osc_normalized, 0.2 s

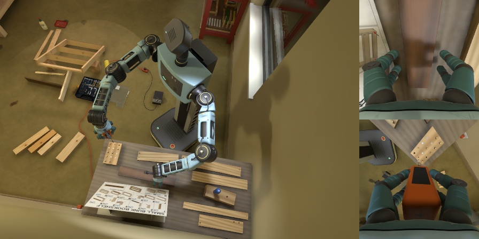R 573 -12 275, 1 -1 -100, 100 -5 2, 34, tips 19 -23 130, 19 27 131, -19 24 131, -19 -25 131. L 467 352 37, -1 0 -100, -75 -67 0, 80, tips 19 48 131, 19 -48 131, -19 -48 131, -19 48 131. Base. Camera 577 520 1441, -31 -27 -91, -78 63 8

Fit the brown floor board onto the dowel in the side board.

[0.000, 0.000, 0.000, 0.000, 0.000, 0.000, 0.66, 0.000, 0.000, 0.000, 0.000, 0.000, 0.000, 0.000, 0.000, 0.000, 0.000, 0.000, 0.000, -0.003, -0.002, -0.079, 0.000, 0.000, 0.000, -0.43, 0.000, 0.000, 0.000, 0.000, 0.000, 0.000, 0.000, 0.000, 0.000, 0.000, 0.000, 0.000, 0.000, 0.000, 0.000]
